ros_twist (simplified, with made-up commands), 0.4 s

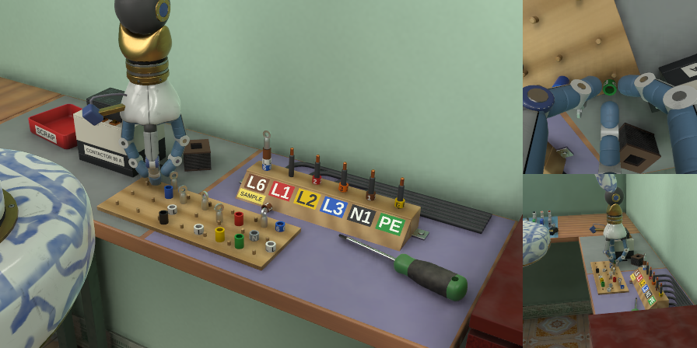R 468 149 745, 0 -1 -100, 72 70 -1, 19, tips 0 -17 146, 16 8 146, -15 9 146. Base. Camera -151 -544 1243, 69 54 -48, 62 -78 1

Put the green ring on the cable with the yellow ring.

twist: {linear: {x: 0.001, y: 0.000, z: -0.012}, angular: {x: 0.00, y: 0.00, z: 0.00}}
gripper: {position: 0.018}
thumb: {thumb_x: 0.000, thumb_y: 0.000, thumb_z: 0.000}
index: {index_x: -0.003, index_y: 0.000, index_z: 0.000}
middle: {middle_x: 0.000, middle_y: 0.000, middle_z: 0.000}
cmd_vel: {linear: {x: 0.000, y: 0.000}, angular: {z: 0.000}}
